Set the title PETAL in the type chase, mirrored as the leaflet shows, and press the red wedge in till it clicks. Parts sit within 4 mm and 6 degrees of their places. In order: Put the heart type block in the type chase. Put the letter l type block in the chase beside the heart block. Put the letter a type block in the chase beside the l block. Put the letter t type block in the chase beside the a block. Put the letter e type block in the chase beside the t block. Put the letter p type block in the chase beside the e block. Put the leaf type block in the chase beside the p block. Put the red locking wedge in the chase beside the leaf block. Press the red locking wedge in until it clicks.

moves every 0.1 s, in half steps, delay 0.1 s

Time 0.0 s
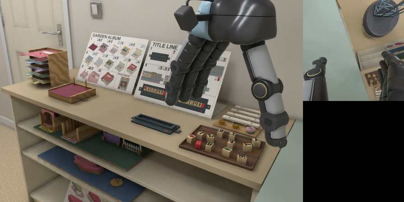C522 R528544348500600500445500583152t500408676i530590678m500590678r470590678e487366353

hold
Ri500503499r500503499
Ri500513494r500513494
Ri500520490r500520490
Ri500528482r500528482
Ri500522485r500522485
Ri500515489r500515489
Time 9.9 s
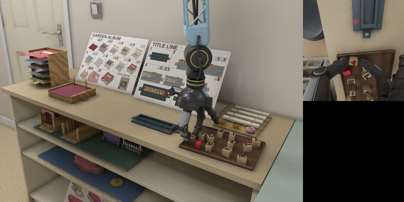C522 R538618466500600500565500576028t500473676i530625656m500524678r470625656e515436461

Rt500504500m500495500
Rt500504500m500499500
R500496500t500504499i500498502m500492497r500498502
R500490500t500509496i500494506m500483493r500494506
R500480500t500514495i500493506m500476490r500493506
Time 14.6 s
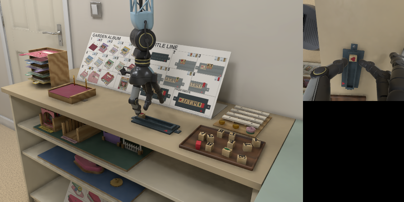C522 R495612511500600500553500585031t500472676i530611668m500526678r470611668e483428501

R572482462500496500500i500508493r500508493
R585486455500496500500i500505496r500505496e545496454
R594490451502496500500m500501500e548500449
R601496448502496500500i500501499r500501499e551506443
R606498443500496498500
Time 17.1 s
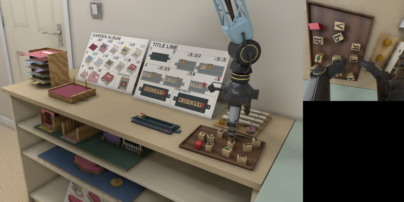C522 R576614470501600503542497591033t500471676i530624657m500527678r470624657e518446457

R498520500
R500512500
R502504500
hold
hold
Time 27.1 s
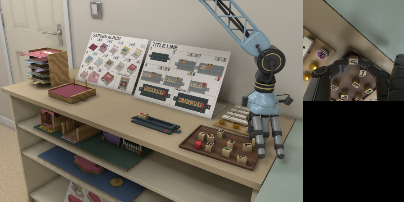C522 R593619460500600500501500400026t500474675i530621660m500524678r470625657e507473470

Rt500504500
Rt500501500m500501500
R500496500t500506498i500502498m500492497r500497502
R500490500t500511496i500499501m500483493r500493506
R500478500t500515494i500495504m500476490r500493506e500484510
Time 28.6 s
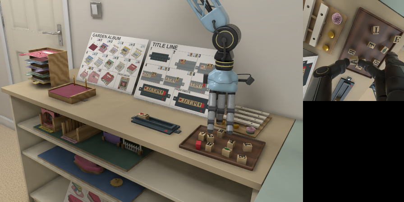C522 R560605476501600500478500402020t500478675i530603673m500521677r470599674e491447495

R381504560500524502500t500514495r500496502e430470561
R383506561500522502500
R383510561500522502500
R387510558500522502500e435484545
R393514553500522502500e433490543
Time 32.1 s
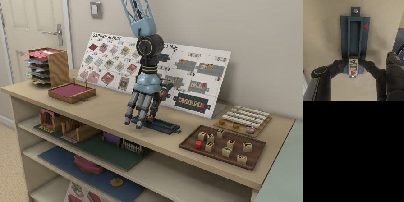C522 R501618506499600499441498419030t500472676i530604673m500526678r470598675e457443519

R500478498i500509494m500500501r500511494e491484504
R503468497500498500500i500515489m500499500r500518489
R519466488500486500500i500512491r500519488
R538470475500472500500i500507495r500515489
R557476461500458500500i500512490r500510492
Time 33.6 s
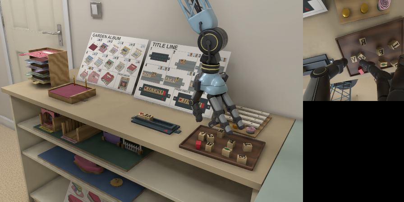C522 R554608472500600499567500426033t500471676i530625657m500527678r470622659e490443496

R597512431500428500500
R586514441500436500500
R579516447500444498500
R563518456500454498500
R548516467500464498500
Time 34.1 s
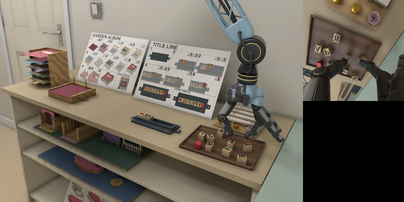C522 R579612455499600499598501478033t500471676i530625657m500527678r470623659e506453477

R526510483500480498500
hold
R500500500500500498500
hold
hold
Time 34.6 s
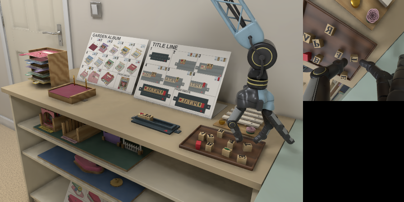C522 R584613452500600500600500491033t500471676i530625657m500527678r470623659e510457470

R500504498500502500500
R501510496500504500500
R501518496
R500522498e498526498
R500520500
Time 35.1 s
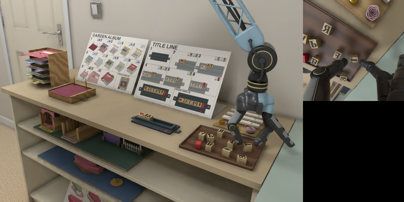C522 R584616452500600500599500489033t500471676i530625657m500527678r470623659e510459470

R500514502
hold
hold
hold
hold
R500500500t500503500m500498500r500502498
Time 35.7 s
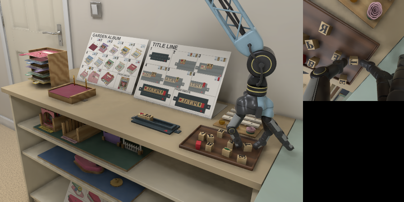C522 R584619452500600500599500489033t500471676i530625657m500527678r470623659e510462469

R500502500t500505500m500496500
hold
Rt500505500m500496500
Rt500505500m500496500
Rt500501500m500496500
R500494500t500504499i500498502m500493498r500502498
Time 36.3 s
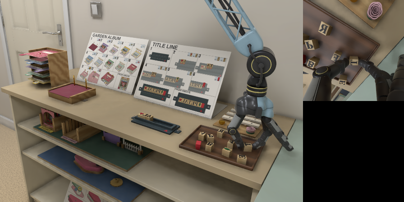C522 R584619452500600500599500489024t500476676i530625657m500523678r470622660e510463469

R500490500t500510496i500494505m500484494r500498501
R500480500t500515494i500493506m500478490r500494504
R496472501500502500500i500493506m500479491r500493506
R483464511500514500500t500515494i500492506m500478491r500495504
R466464523500528500500i500492506r500497502
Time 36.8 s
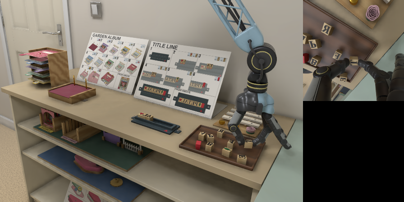C522 R584615452500600500599500489020t500478675i530619662m500521677r470613667e510458470

R447468536500542502500t500515495i500492506r500497502e470456553
R435472545500552502500i500492505r500497502e459462565
R423478553500560502500r500497502e453460568
R414484559500566500500i500497502e448462569
R405490563500572502500i500496502e441468573
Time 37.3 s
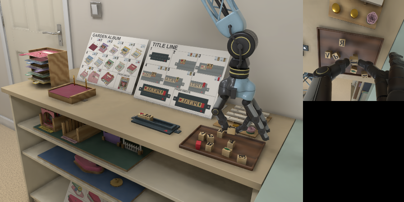C522 R569607462500600500587500450020t500478675i530606671m500521677r470608670e501446484

R400496566500576502500e433478574
R397498570500580502500
R395502569500580502500i500496502
R397506570500580502500e430488561
R399510568500578502500i500496502e429490556
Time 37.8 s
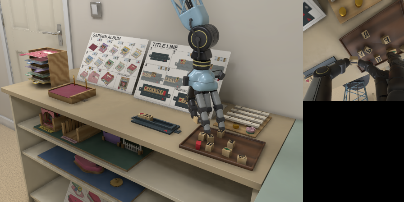C522 R542606479500600500532500405020t500478675i530602673m500521677r470607671e484438502

R402512567500574502500e434494549
R409512562500570500500e440494542
R418512556500564500500i500498501e448492534
R426518548500556502500e455500527
R443514539502546500500e467502520
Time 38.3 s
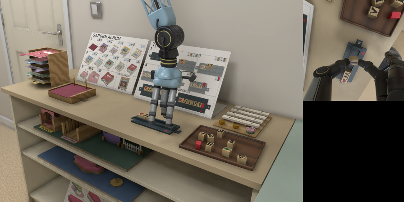C522 R516609496500600500465500406020t500478675i530598675m500521677r470607671e467436514

R457512530502534500500e474504515
R476508515500520500500e484504509
Re498504502
hold
hold
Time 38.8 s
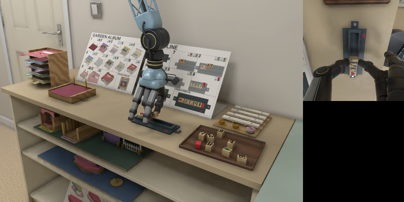C522 R506612502500600500441500420020t500478675i530597676m500521677r470607671e461437517

hold
hold
R500508500500500502500
R502516500
R500518502498500502500
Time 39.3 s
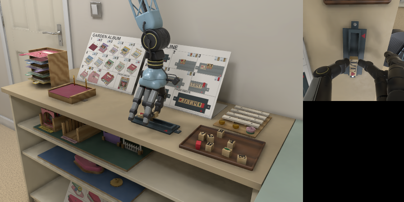C522 R506612502499600500441500419020t500478675i530597676m500521677r470607671e461438517

R498516502
R496512501
R497510503
R497508503
R497508503
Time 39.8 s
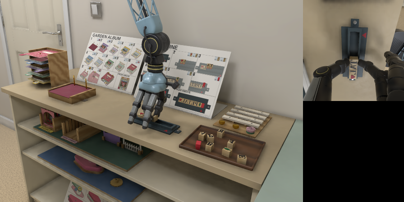C522 R506616503499600499441498419020t500478675i530597676m500521677r470607671e461442517

R498506502
R500506498
hold
hold
R500504500t500511496i500499500m500483494
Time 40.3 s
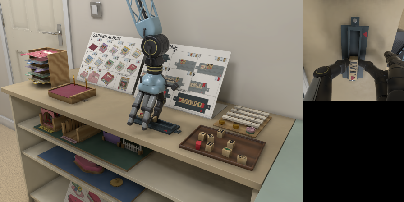C522 R505617503499600499441498419020t500478675i530597676m500521677r470607671e461443517

Rt500504499m500494499
R500506500t500499500i500501500m500500501
Ri500501500m500500499
Rt500499500m500501500
Rt500499500
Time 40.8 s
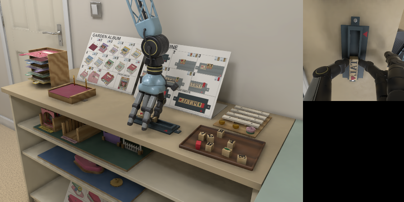C522 R505618503499600499441498419023t500476676i530597676m500523678r470607671e461443517

Rt500497500m500503500
R500500498t500496500m500503500
R500496498m500503500
R500490498
R500478500i500511494m500500501r500507495e491482504
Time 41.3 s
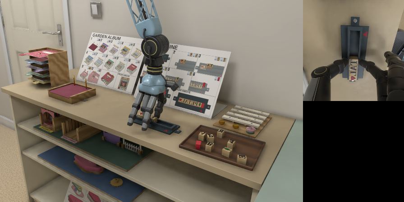C522 R505618503499600499441498419030t500473676i530597676m500526678r470607671e461443517

R502468498t500499500i500519488r500510493e493474505
R516466485500488500500t500499500i500520487r500510493e507472495
R531470468500474500500i500516488r500509493e526476485
R546480448500460500500i500511491r500506495e535488479
R560478439502450500500m500501500r500505496e545492473
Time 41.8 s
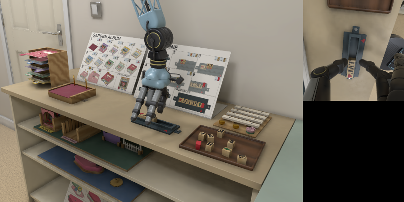C522 R510610498499600499452499412031t500472676i530619662m500526678r470618663e463437516

R567484426500442500500i500504497r500505496
R575488420500438500500r500504496
R580494415500434500500i500501499r500503497e568510451
R580496413500432500500r500503497e566514449
R581500411500430500500r500505496e565518446
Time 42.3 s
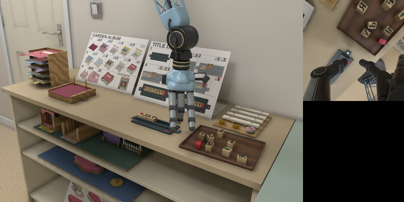C522 R530607478499600499507499400032t500471676i530624657m500527679r470621660e478437507

R583502409500428498500e566518441
R586506406500428500500e567524435
R588508404500428500500r500501499e566528432
R585508410500428500500e563528428
R580512413500432498500e559532427
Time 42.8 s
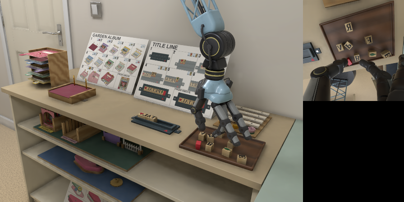C522 R553608454500600499568500427032t500471676i530625657m500527679r470625656e496443491

R572514421502438498500e550530431
R565516428500444498500
R554518440500454498500
R543518454500464500500
R526512473500478500500
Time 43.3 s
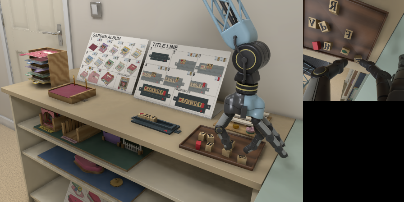C522 R571613435499600500596501471032t500471676i530625657m500527679r470625656e509451473

hold
hold
hold
R500504500
R500508502500502498500
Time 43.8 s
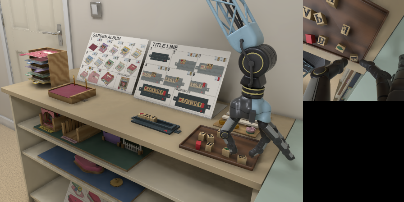C522 R573614433499600500597501478032t500471676i530625657m500527679r470625656e511454469

R500516502
R500520502
R500518500e495522503
R500510500e495512505
R500506500e498506502
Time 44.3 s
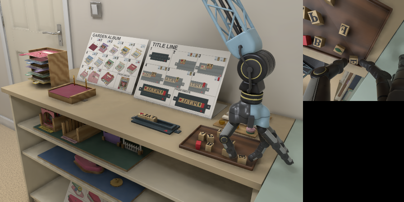C522 R573618433500600500597500477032t500471676i530625657m500527679r470625656e511457468

Re500500498
R500500500
hold
hold
hold
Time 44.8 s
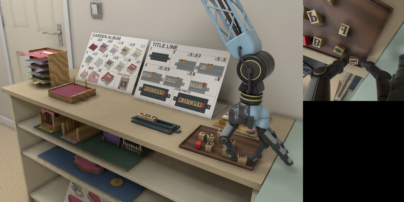C522 R573618434500600500597500477032t500471676i530625657m500527679r470625656e511458468

Rt500503500m500495499
R500502500t500505500m500494499
Rm500494500
Rt500505500m500495500
Rt500501500m500499500
Rt500505498i500498502m500492497r500497503
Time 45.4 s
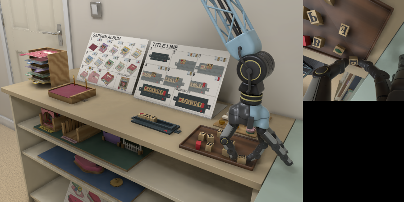C522 R573618434500600500597500477023t500475676i530625657m500522678r470625656e511458468

R500496500t500511496i500493506m500483493r500493506
R500490500t500515494m500477490r500493506
R500478500i500492506r500492506
R498470502500502500500t500515495i500492506m500478491r500492506
R484466519500514500500t500514495i500492506r500492506
R465466538500530502500i500492505r500492505
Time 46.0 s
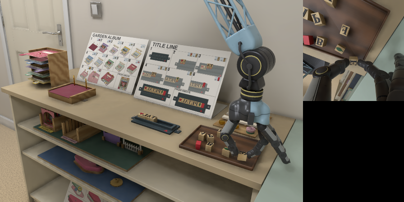C522 R573614434501600500597500476020t500477675i530615664m500520677r470615665e511454469

R447468558500546502500i500492505r500492505e462460563
R435472572500558500500i500492505r500492505e451462575
R425478584500568500500i500492505r500492505e444464580
R418486589500574502500i500492505r500492504
R417492591500576502500
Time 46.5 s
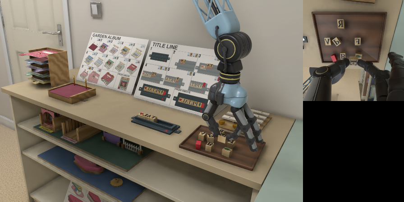C522 R558607449501600500577500436020t500477675i530604672m500520677r470604672e501443485

R416500588500576502500e436482568
R422500588500576500500r500496501e432486567
R422504588500574500500e434490561
R422508586502572502500e440488551
R423510584502572502500e441492547
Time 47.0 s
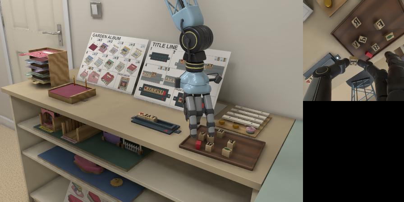C522 R536606473501600500516499401020t500477675i530598675m500520677r470595676e483438502

R423512582500570502500e439492544
R427512581500566500500e442496541
R433516572500558500500e447504536
R449514558500546500500e457504528
R463514541500534500500e472504516
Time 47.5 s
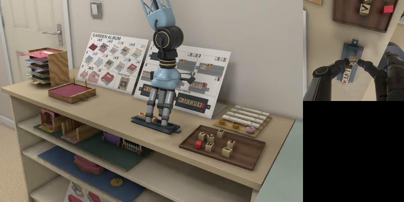C522 R516609494500600500455500411020t500477675i530598675m500520677r470594676e467436513

R481506521e488502508
R495500503502504502500e498500502
Re500500500
R500502498500500500500
R502498502
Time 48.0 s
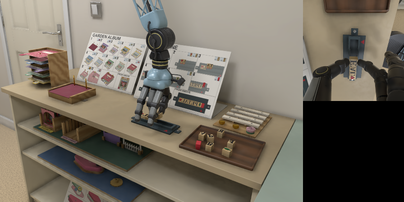C522 R510611499499600500442499419020t500477675i530598675m500520677r470594676e463438516

hold
R500504498
R502512500497498503500
R500518502
R498516500498498502500
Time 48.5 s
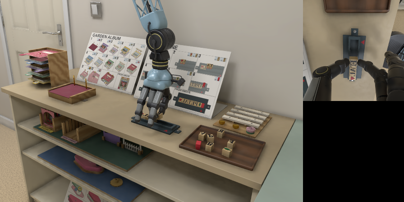C522 R511612499499600499442499419020t500477675i530598675m500520677r470594676e463439516

R498514502
R498510502
R495510503
R495508503
R498508502
